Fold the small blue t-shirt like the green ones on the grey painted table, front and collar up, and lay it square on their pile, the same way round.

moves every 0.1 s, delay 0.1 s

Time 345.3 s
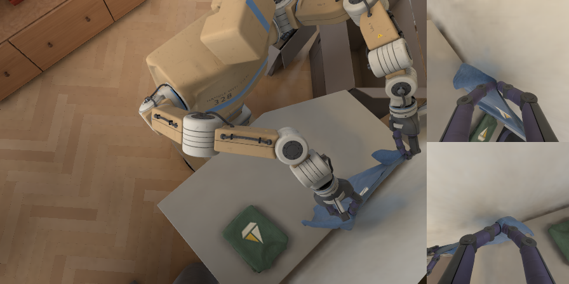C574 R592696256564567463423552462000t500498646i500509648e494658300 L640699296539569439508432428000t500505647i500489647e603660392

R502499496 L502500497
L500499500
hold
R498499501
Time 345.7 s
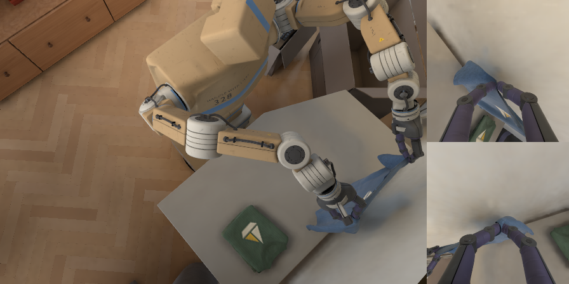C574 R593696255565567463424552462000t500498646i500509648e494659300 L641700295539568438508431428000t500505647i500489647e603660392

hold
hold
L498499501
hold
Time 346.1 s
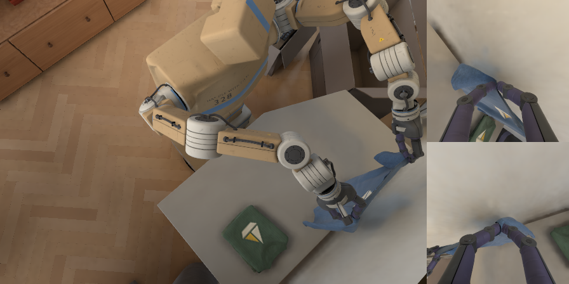C574 R593696255565567463424552462000t500498646i500509648e494659300 L641700295539568438508431428000t500505647i500489647e603660392

hold
hold
hold
R495500505 L495500505501500500500
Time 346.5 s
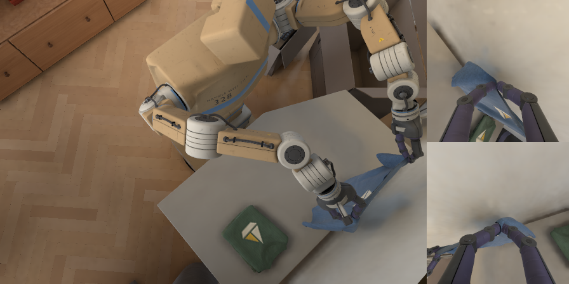C574 R593696255565567463424552462000t500498646i500509648e494659300 L640700295539568438508431428000t500505647i500489647e603660392

R491503510501500501500 L492502509503499500500
R486507515502499502500 L488505513504499500500
R483510518503499502500 L484510516505499500500
R481512518503500502500 L483512518505499500500
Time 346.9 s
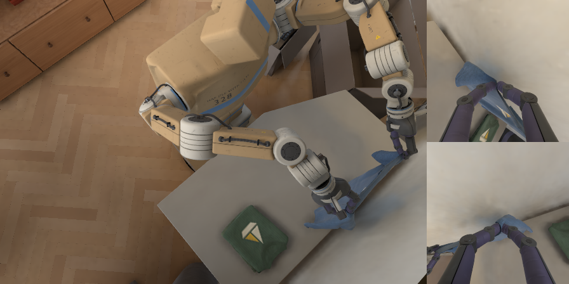C574 R589699260564569465423552462000t500498646i500509648e489656298 L636703299540571443509435425000t500505647i500489647e603659394

R482514518503500502500 L484513517504499500500
R483515518503499503500 L485515516505499500500
R484517517503499503500 L485517516505499500500
R485518515503499503500 L485517516505500500500e501498503
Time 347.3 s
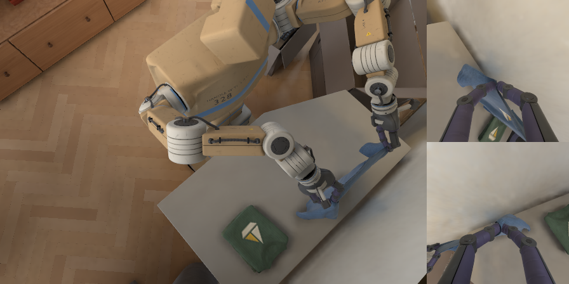C574 R582706268562572468422551464000t500498646i500509648e483655296 L630709306541574448509439421000t500505647i500489647e605658397

R485519515503499502500 L486518516505500500500e501499503
R485520516503499502500 L486518515504500500500e502501502
R485520515503499502500 L486519515504500500500
R486519515502499502500 L486518515504500501500
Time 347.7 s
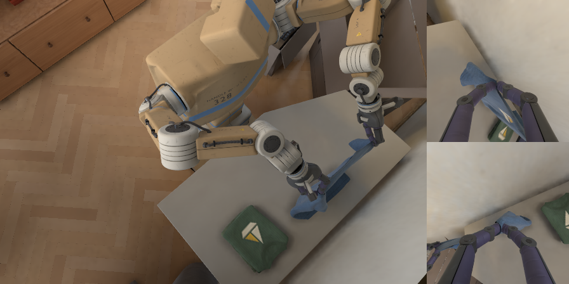C574 R577715274560575471421550465000t500498646i500509648e479655293 L625718313542577452509444418000t500505647i500489647e605658399

R486519515502499502500 L486519515504500501500
R486519515502499502500e497502496 L486519515504500500500
R485520515503499502500e498502496 L486519515504500500500
R485519516503499502500 L485519515504500500500
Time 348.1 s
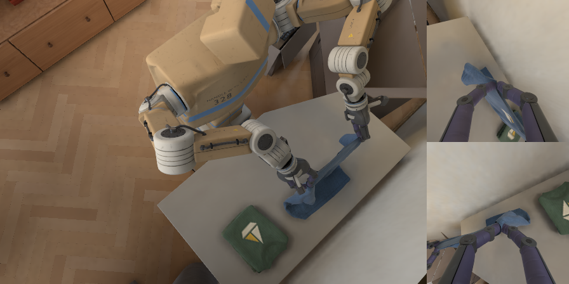C574 R571724280559577475420550466000t500498646i500509648e477656291 L620726319542580456509448415000t500505647i500489648e606658399

R485519516503500502500 L485518516504500500500
R485519515502500502500 L485519516505500501500
R486519515502499502500 L486518515505501502500
R486519515502499503500 L487518515505501502500
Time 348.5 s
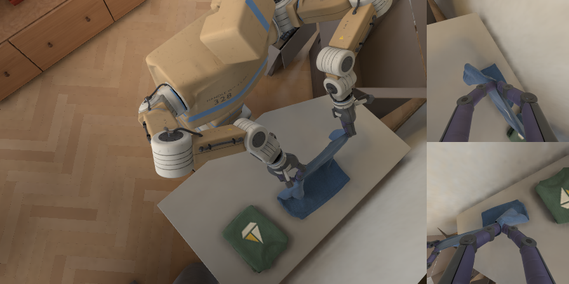C574 R567731286557579477419549467000t500498646i500509648e476656290 L615734325541582460509453412000t500505647i500489648e607659398

R485519516503499503500 L486518516504501501500
R485519516503499502500 L486518516504501501500
R485519516502499502500 L486518516505501502500
R485519516502499502500 L486518515505501502500e499503494
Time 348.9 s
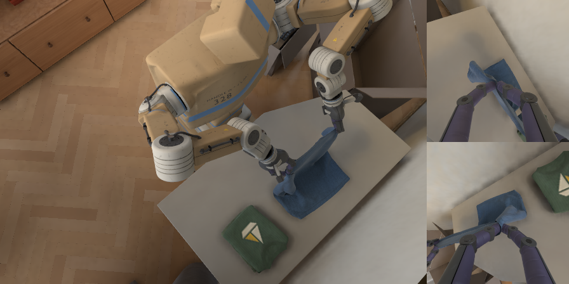C574 R560741293555581481418547467000t500498646i500509648e477659287 L609743332539585465508459409000t500505647i500489648e608661397

R485519516502499502500 L486518515504501501500
R485518516502499502500 L486518516504501501500
R486518516502499502500e507503500 L485518516505501502500
R486519516503499502500 L485519516505501502500
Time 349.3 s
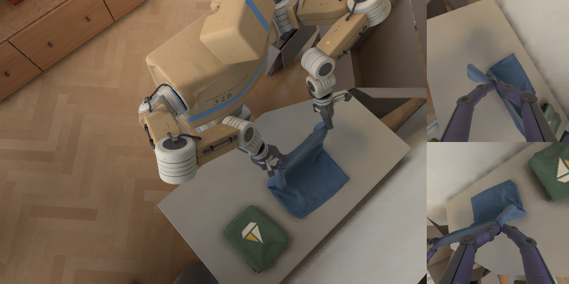C574 R555749300553583484418546468000t500498646i500509648e479660287 L603751338537588470508465407000t500505647i500489648e607662394

R486518515502500502500 L487517515504501501500
R488515513502500502500 L489514513503501501500
R491510510 L491510510502501501500
R494505505 L495505505
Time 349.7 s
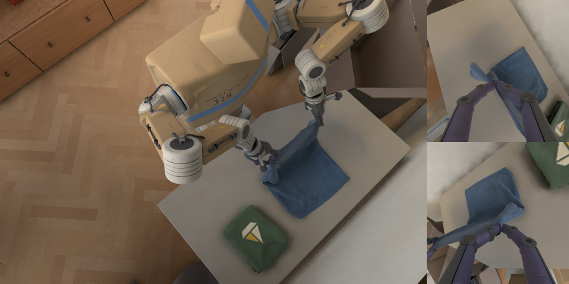C574 R550756305551585487417546469000t500498646i500509648e482662287 L599757344535590473507469405000t500505647i500489648e607664391

R497501502500499501500 L498501502501500500500
hold
R499498501500500500500
hold
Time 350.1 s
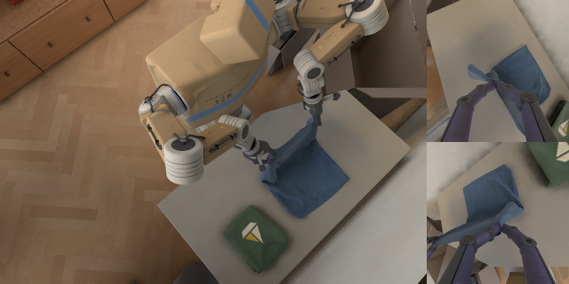C574 R550757306551585488416545468000t500498646i500509648e482662287 L599758344535590474507470405000t500505647i500489648e606664390

hold
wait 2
R500499500
R501499501
hold
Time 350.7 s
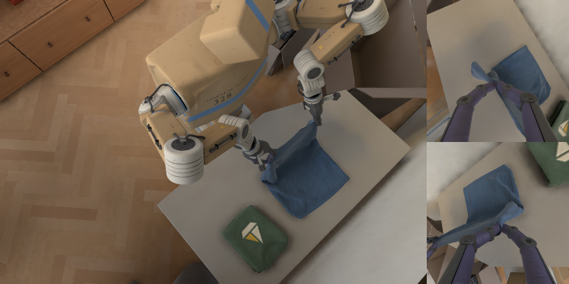C574 R550757306551585487416545469000t500498646i500509648e482662287 L599758344535590474507470405000t500505647i500489648e606664390

hold
hold
hold
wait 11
R499499501502503500500 L499499501
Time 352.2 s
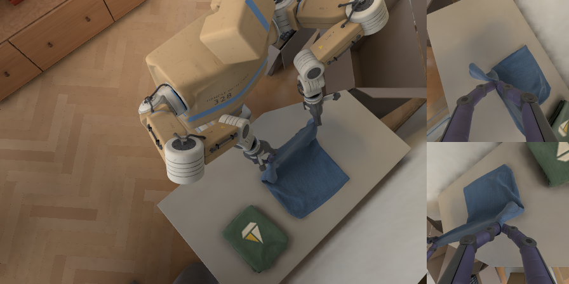C574 R550757306551585487417545469000t500498646i500509648e483662287 L599758344535590474507470405000t500505647i500489648e606664390

R498499501504507499500
R498499502507511498500 L498500502
R498500502509513498500 L497500502501500501500
R497501503511514498500 L497501502
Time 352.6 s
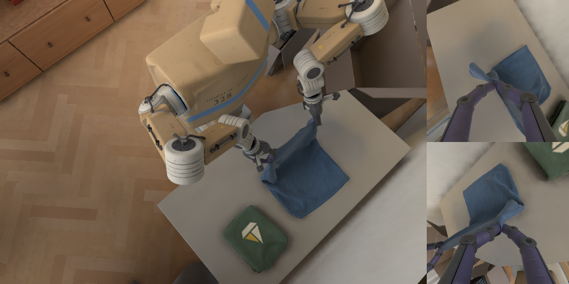C574 R550757306551585488415549482000t500498646i500509648e482662287 L598758344535590474507470405000t500505647i500489648e606664390

R497501503511515498500 L497501502
R496501504511515498500 L496502503
R496501505510515498500e500502499 L496502504
R497502505510515498500e501502499 L496502504501500501500
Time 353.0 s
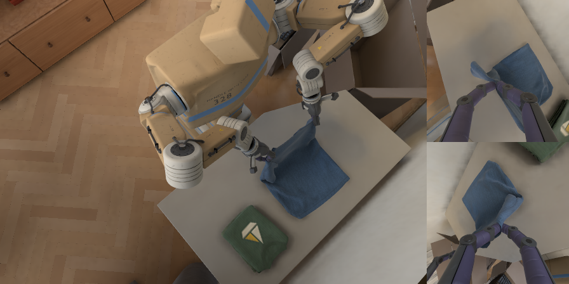C574 R549758308552585491416552511000t500498646i500509648e482664285 L597760345534591475507471405000t500505647i500489648e606665389

R497502504510515498500e501503498 L496502504
R496503504511515498500e500504495 L496503504501500501500
R496504505511514498500e499505495 L496504504501500501500
R495505506512513499500 L495505505501501502500
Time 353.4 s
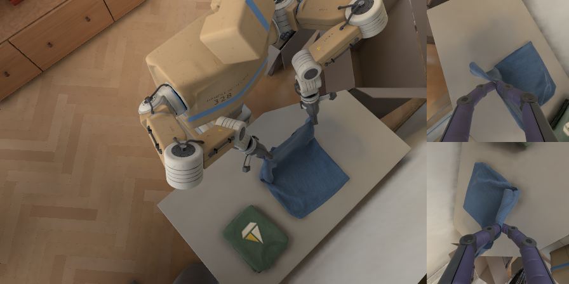C574 R548760309553585493422551537000t500498646i500509649e482665284 L596761347533591477508473404000t500505647i500489648e606666388

R495505507512514499500 L494506506502501502500
R494506507512514499500 L493506506502502502500
R494508508512513499500 L493507507502502502500
R493509508512514499500 L493508508502501502500
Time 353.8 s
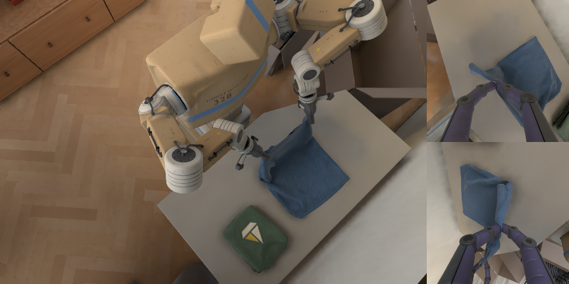C574 R546763312553585497433544560000t500498646i500509649e482668281 L593765349530593478506475403000t500505647i500489648e607667388

R493508508512513499500 L493508508502501502500
R494507508510511499500 L494507507
R496505506507508499500 L495505505501501501500
R497503504 L497503503
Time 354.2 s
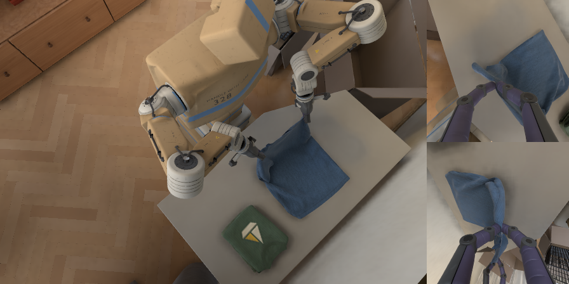C574 R544766315554584500445535576000t500498646i500509648e483672279 L591768352528594480506478403000t500505647i500489648e608669386

R499500502501501500500
hold
hold
hold
hold
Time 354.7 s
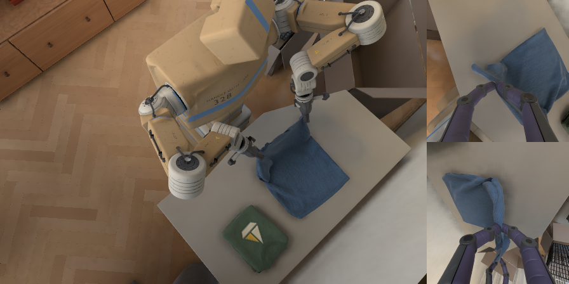C574 R543767315554584501446535576000t500498646i500509648e483672279 L591769352527594480505478403000t500505647i500489648e608670386

hold
hold
hold
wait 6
R497502503501500500500 L497501504501499502500
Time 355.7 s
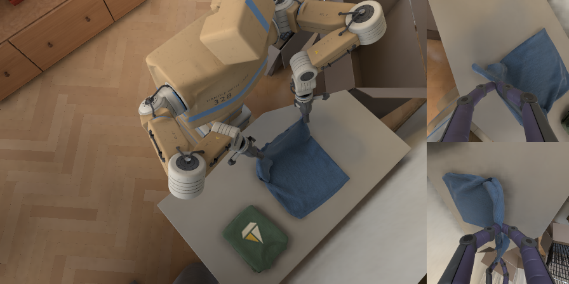C574 R544767315554584501445535576000t500498646i500509648e483672279 L591769352527594480505478403000t500505647i500489648e608670386

R494506505502499499500 L495505506501498504500
R491511508504498499500 L493510509502497507500e510508504
R489515510506497500500 L491513511503497510500e513511507
R488517511507497500500 L490514512504496511500
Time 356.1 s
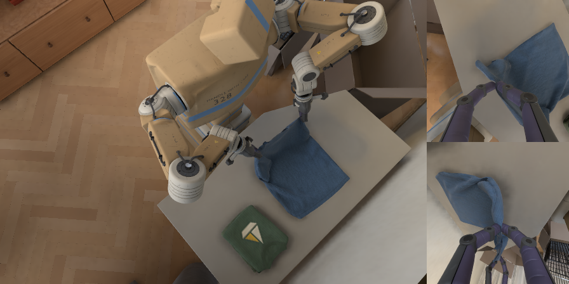C574 R541771318555583506444531577000t500498646i500509648e482678275 L588773355519597484511482402000t500505647i500489648e611672388

R489517512507497499500 L491515512504496511500
R489516511506497499500 L491515511504496511500
R489517510506496500500e487529486 L491516512503496511500
R490517510506497500500 L491516512503495510500
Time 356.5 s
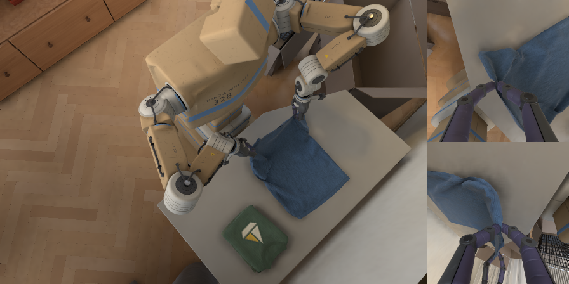C574 R536779323555582517441524577000t500498646i500509648e477691269 L585780360504599491519490402000t500505646i500489648e618680391

R490517510505497499500 L491516512502494510500
R490518510504498499500 L492516511501493509500
R490518510504498500500 L492516510500493509500
R491518510504498500500 L492517510499493509500
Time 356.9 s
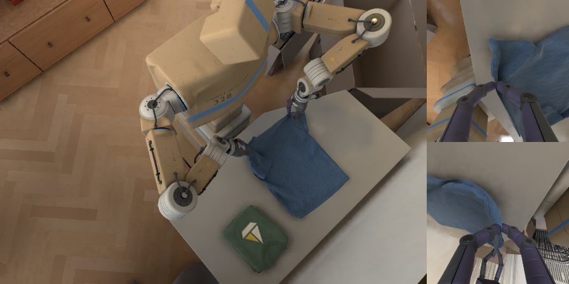C574 R533787327555580524438520576000t500498646i500509648e473704265 L581787364492599493529496404000t500505646i500489648e624688395

R491518509504498500500 L492517510499493509500
R491519509504498500500 L493518511499492509500
R492518508504498500500 L493516510500493508500
R493515508503498500500 L494514508500494507500
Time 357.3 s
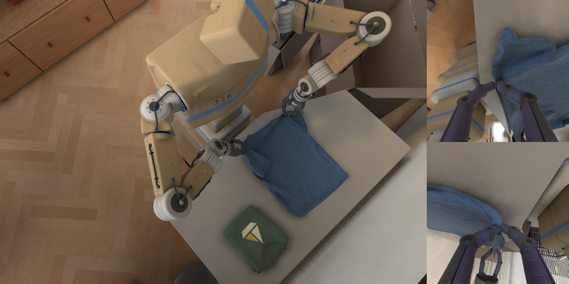C574 R529795331554579530436515575000t500498646i500509648e467716264 L578795368480598491539499408000t500505646i500489648e629698402

R495510505502499500500 L496509505500496505500
R497505503 L498505503
L499501502499499501500
L499499501
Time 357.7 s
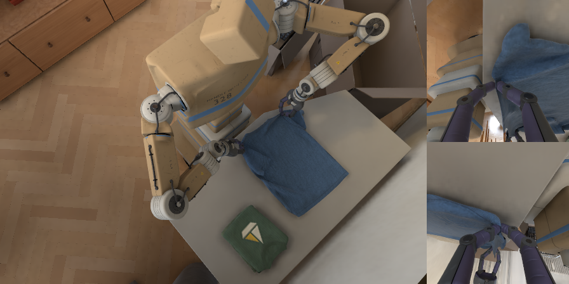C574 R528798332554578532435514575000t500498646i500509648e465720264 L577798370476597490543501410000t500505646i500489648e631702405

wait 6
Rt500521487i500464477 Lt500476486i500535478
Rt500511492i500475485 Lt500487491i500525486
Rt500493499i500497495 Lt500504498i500505496
Rt500487500i500511498 Lt500515500i500491499
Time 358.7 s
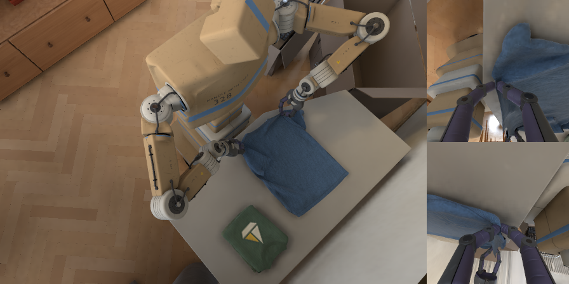C574 R528798332554578532435514575000t500495645i500508647e465720264 L577798370476596489543501410000t500507646i500490647e631702406

Rt500482501i500514499 Lt500516501i500488500
Rt500485501i500514501 Lt500513501i500487501
Rt500493501i500506501 Lt500505500i500494500
Rt500499500
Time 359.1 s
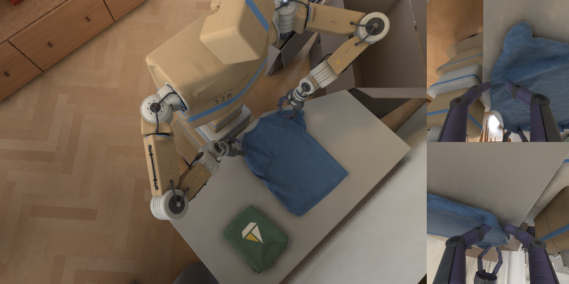C574 R528798332554578532435514575028t500477646i500522647e465720264 L577798370476596489543501410027t500523646i500479646e631702406

Lt500499500
hold
hold
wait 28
R500493498502500501500t500498500i500501500 L500493500t500502500i500499501
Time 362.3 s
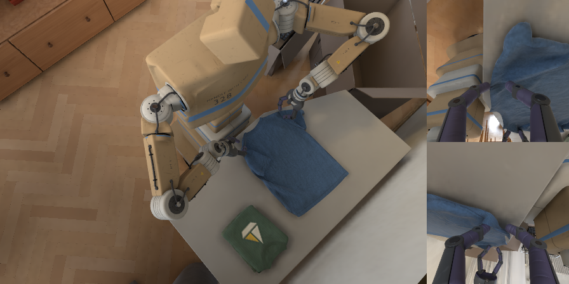C574 R528798332554578532435514575027t500478646i500521647e465720264 L577798370476596489543501410027t500522646i500479646e631702406

R501487495503500503500t500497500i500503500 L502487500t500504500i500497501
R502480489503501504500t500497500 L504481499t500503500i500497500e498482504
R502477486502501505500t500497500i500503500 L506478498t500502500e497480505
R502480486498497504500 L505481498500502499500e498484504
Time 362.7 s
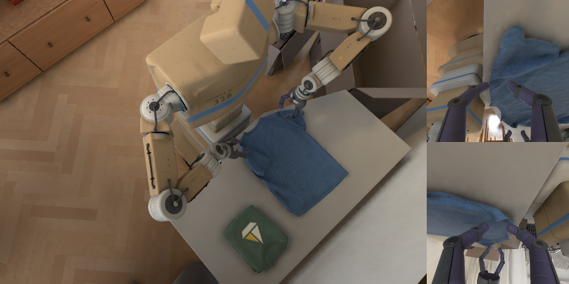C574 R529792329551579534436508576032t500475646i500524647e464713263 L578792369476596489543501410032t500525646i500476647e631698407

R502486489493494502500i500502500 L504486498500503498500t500501500i500499500e498490501
R502489489490491501500 L503489498500503498500i500499500
R502490488489490500500t500499500 L503490497500503498500t500501500i500499500
R502490486488490500500 L503490497500504498500
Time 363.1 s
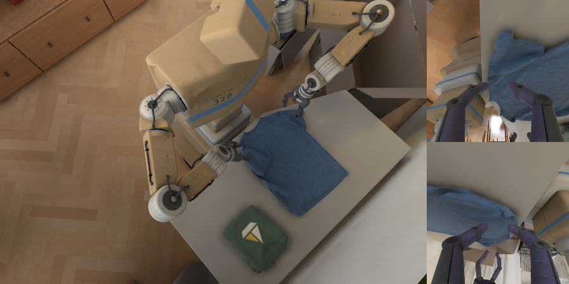C574 R530786323545584530427515567036t500474646i500526647e467700264 L580786368478597490539500408035t500526646i500475647e630692408

R502490484488490500500t500499500i500501500 L503490497499504498500i500499500
R502489482488489501500 L504489496499504498500
R502488480488489501500t500499500i500501500 L505489495499504497500t500501500i500499500
R503488477488490500500 L505488495500504497500
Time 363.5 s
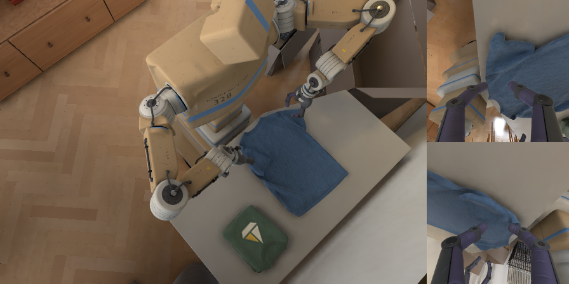C574 R530782315540589522418524552038t500473646i500527647e469691266 L583782366480598490534497406036t500527646i500474647e629688408

R503488475488490500500t500499500i500501500 L505488495500504497500
R503488474488490500500 L506488494499503498500
R502487474488490500500t500499500i500501500 L506488494499503498500i500499500
R503487473488491500500 L506487494499504498500
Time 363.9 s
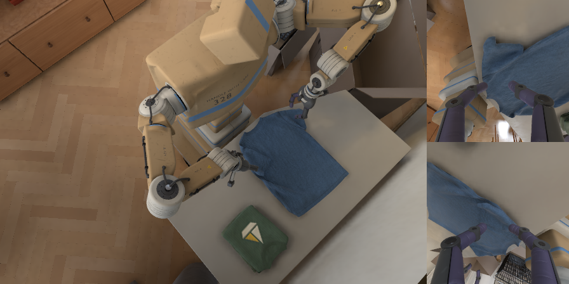C574 R531778303537592512411531534039t500472646i500528647e467685268 L585778363483598490529496404037t500527646i500474647e628685408

R503488472489491501500t500499500i500501500 L506487494500504498500t500501500
R503488472490491501500 L506488494500503498500
R503488472490491500500t500499500i500501500 L506488494500503498500
R503488472490492500500e497489504 L506488493499503498500
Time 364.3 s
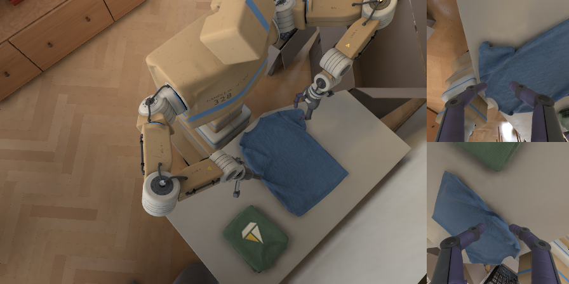C574 R533773291535594503408534517041t500471646i500528647e464681269 L588773360485598491524495403039t500528646i500473647e626681408

R502488473490492500500t500499500i500501500 L506488494499503498500i500499500
R503487472490492500500 L506488494499503498500
R502488474490492500500 L505488494500503498500
R502491478492494500500 L505490495500502498500
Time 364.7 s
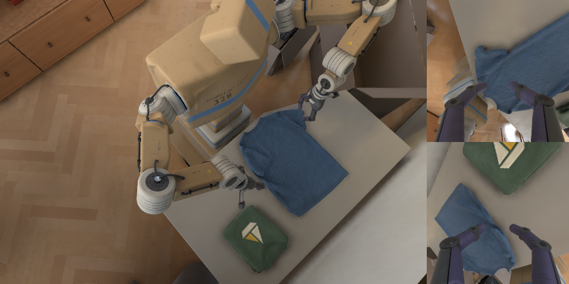C574 R534769279535594494406535501043t500470646i500529647e462677270 L591768357487599491519493402040t500528646i500472647e625678408

R501493484494496500500 L504493497
R501495492497498500500 L502496499500501499500
R500497498
hold
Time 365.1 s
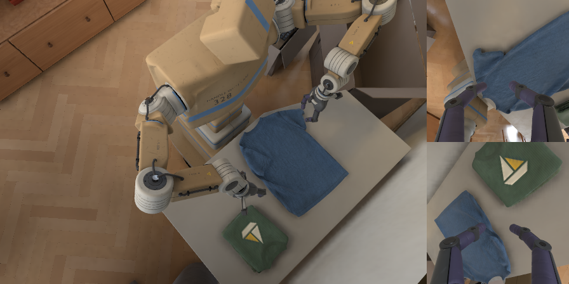C574 R534767274535593491406535496043t500470646i500529647e462676271 L592767356489599491518493402040t500528646i500472647e624677408

hold
R504500500497497500500 L496499497500501500500
R509502499495494500500t500501500 L492500493500503499500e494496486
R516504498492491501500 L488502488501504498500
R519505496490489501500i500498499 L485503485501505498500i500501500
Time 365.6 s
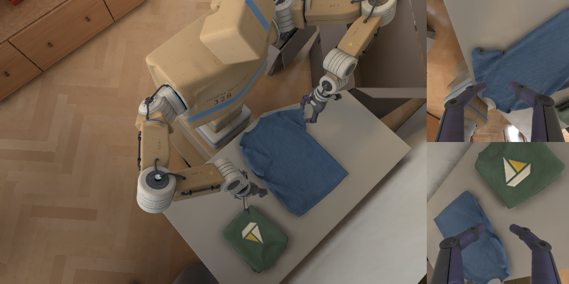C574 R537768273535593488407534489042t500470646i500529647e467676271 L590767354489599492515493401040t500528646i500472647e622676403

R521506496489488501500t500504499i500493498 L484504484501506498500
R521506496489487501500t500501500i500499500e523511502 L485504485501506498500
R521505496489487501500t500503499i500495499 L485504485501506498500
R520506496489487501500t500499501i500501501 L485504484501506497500t500499500
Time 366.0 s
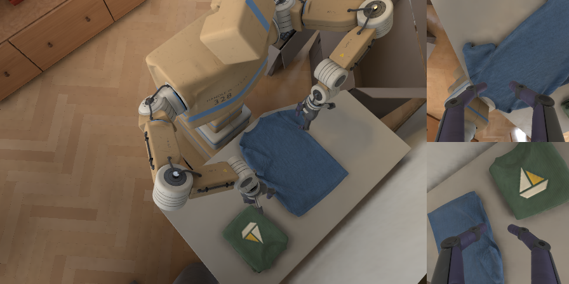C574 R545770271535592481409529470036t500473645i500525646e474678272 L585769349491599494508495400039t500528646i500473647e618676394

R519506497489487501500t500503500i500496499 L485505485501506497500
R518506497489488501500t500501501i500501501 L485505486501506498500
R517506496489488501500t500503499i500496499 L486505486500506498500
R517506496488487500500t500500501i500501500 L487505486500506498500i500501500
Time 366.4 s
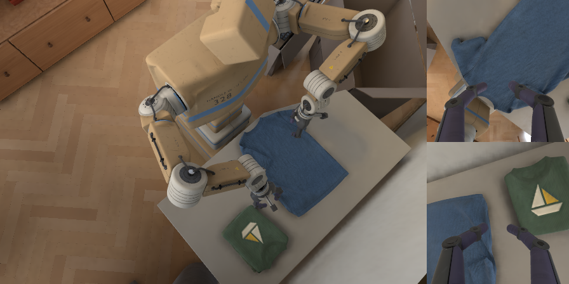C574 R554774269537589473417519448033t500474646i500524646e485681275 L578772341495600497498497400038t500527646i500473647e610677382

R516507496489487500500t500501500e514512503 L487506487501506498500
R516508497489487501500i500501500e513516501 L487506487501506498500
R515507496489488501500t500504499i500495499e513515502 L488506488501506497500
R516507497489488501500t500502500i500499501e513514503 L488506488501507497500t500499500
